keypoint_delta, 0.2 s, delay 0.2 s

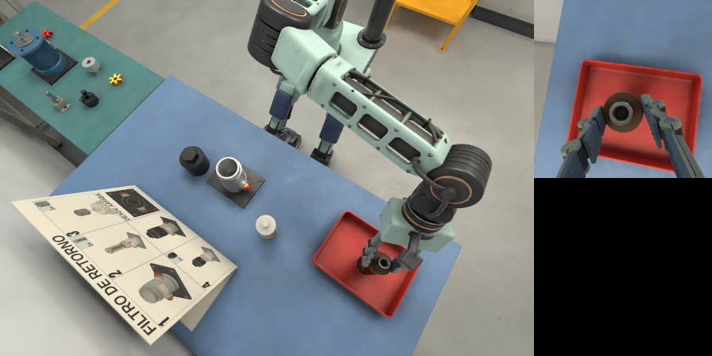R 209 594 20, -8 93 -36, -97 0 24, 49. Camera 721, -7 93 35, 100 8 0

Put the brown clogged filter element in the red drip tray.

R500502501520500496479500506
